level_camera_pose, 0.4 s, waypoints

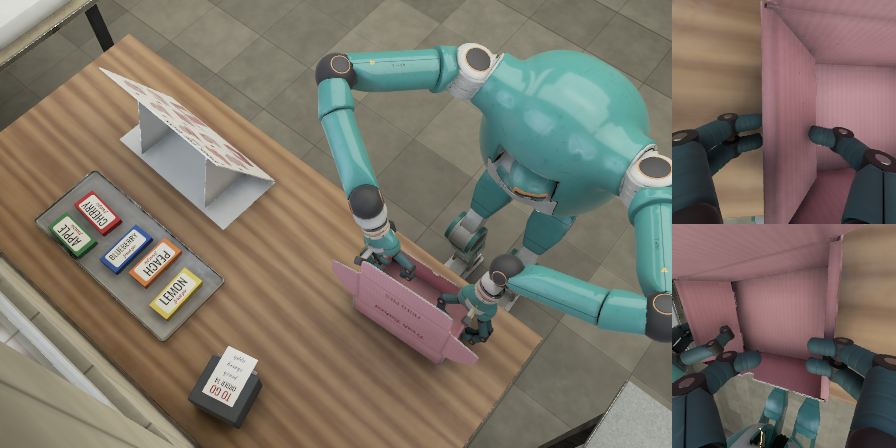R 123 1382 572, 30 91 -30, -73 42 54, 44, tips 0 -31 130, 12 30 131, -12 29 131. L 264 1440 459, -33 92 -22, -76 -12 64, 45, tips 0 33 130, 12 -28 131, -12 -29 131. Base. Camera 1479, -1 89 45, 100 1 0
R531846393530591470427542554044t500500500i500500500m500500500 L566860365467592478424488564045t500500500i500500500m500500500 B500500500

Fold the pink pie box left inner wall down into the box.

R531849393531590469428544554050m500512506 L566861363470591472422493563040t500501500i500502499m500508500
